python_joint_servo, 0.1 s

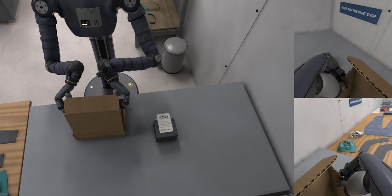R joints 29 7 -38 111 -30 -102 109, 592 -122 229, 70 18 -69, 32 -95 7, 0, tips 18 39 124, 22 53 126, 4 49 124, -12 45 119, -27 49 109. L joints 44 23 -56 113 -10 -109 131, 591 136 231, 70 -18 -69, -30 -95 -6, 0, tips 16 -42 123, 19 -56 125, 4 -52 124, -12 -48 120, -28 -51 109. Torso joints 798. Base. Camera 1089 205 1196, -49 7 -87, 9 100 3
right.servo_j([0.515, 0.128, -0.661, 1.945, -0.528, -1.775, 1.908])
right.gripper.move(0.000)
right.move_thumb(0.018, 0.039, 0.124)
right.move_index(0.022, 0.053, 0.126)
right.move_middle(0.004, 0.049, 0.124)
right.move_ring(-0.012, 0.045, 0.119)
right.move_little(-0.027, 0.049, 0.109)
left.servo_j([0.775, 0.406, -0.979, 1.969, -0.180, -1.903, 2.281])
left.gripper.move(0.000)
left.move_thumb(0.016, -0.042, 0.123)
left.move_index(0.019, -0.056, 0.125)
left.move_middle(0.004, -0.052, 0.124)
left.move_ring(-0.012, -0.048, 0.120)
left.move_little(-0.028, -0.051, 0.109)
torso.move(0.798)
base.move(0.000, 0.000, 0.000)

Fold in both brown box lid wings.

right.servo_j([0.482, 0.141, -0.679, 1.966, -0.549, -1.735, 1.940])
right.move_thumb(0.015, 0.066, 0.111)
right.move_index(0.018, 0.028, 0.114)
right.move_middle(0.004, 0.046, 0.122)
right.move_ring(-0.012, 0.045, 0.120)
left.servo_j([0.753, 0.417, -1.008, 1.988, -0.222, -1.877, 2.306])
left.move_thumb(0.014, -0.068, 0.110)
left.move_index(0.020, -0.034, 0.114)
left.move_middle(0.005, -0.047, 0.121)
left.move_ring(-0.012, -0.047, 0.120)
left.move_little(-0.027, -0.052, 0.109)
